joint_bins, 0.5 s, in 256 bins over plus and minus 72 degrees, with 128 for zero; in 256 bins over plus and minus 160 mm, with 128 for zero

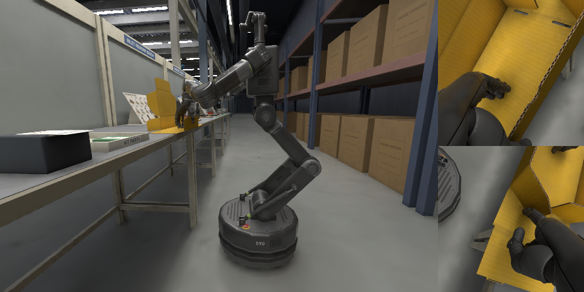R joints 62 49 -67 97 79 -81 -35, 444 -238 854, -8 -38 -92, 18 90 -39, 0, tips 31 83 88, 27 142 99, 5 40 64, -10 37 59, -23 37 54. L joints 54 26 -60 103 48 -92 35, 431 68 854, -30 16 -94, -84 42 34, 77, tips 19 -10 123, 21 -104 125, 4 -101 124, -13 -108 121, -28 -105 101. Torso joints 299. Base. Camera 102 1261 938, 12 -98 -18, -99 -11 -2

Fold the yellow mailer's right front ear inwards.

129 113 125 131 121 126 145 0 128 128 128 129 135 120 128 128 128 128 128 128 128 128 128 128 128 128 128 128 128 128 209 128 128 128 128 128 128 128 128 128 128 128 128 128 128 128 128 128 128 128
